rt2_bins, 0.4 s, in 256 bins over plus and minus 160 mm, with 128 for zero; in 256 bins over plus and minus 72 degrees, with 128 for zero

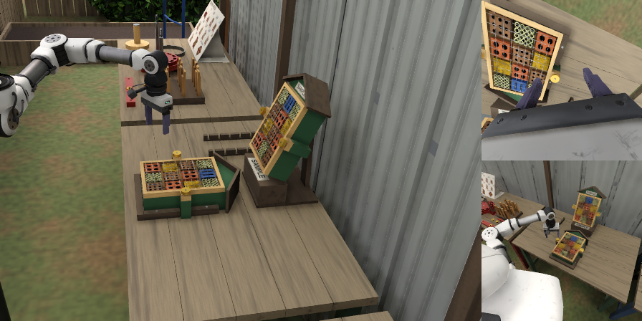R 717 -54 972, 1 0 -100, -18 98 0, 80. Base. Camera 37 -1408 1730, 53 68 -51, 81 -58 6

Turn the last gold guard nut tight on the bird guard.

0 114 134 135 127 128 128 70 128 128 128
